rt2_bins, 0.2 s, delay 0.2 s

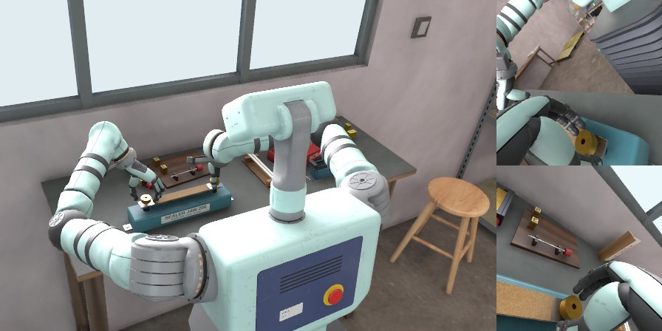R 531 -101 943, 0 0 -100, 88 -48 0, 40, tips 13 13 105, 18 66 105, 4 65 105. L 525 111 941, 0 -1 -100, 48 88 0, 39, tips 13 -13 105, 18 -65 105, 3 -65 105. Base. Camera -503 450 1787, 70 -45 -56, -49 -87 9

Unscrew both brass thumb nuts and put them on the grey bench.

0 128 128 128 128 128 135 165 128 130 128 128 126 128 128 126 128 128 128 127 128 128 132 164 128 126 128 128 130 128 128 130 128 128 128 128
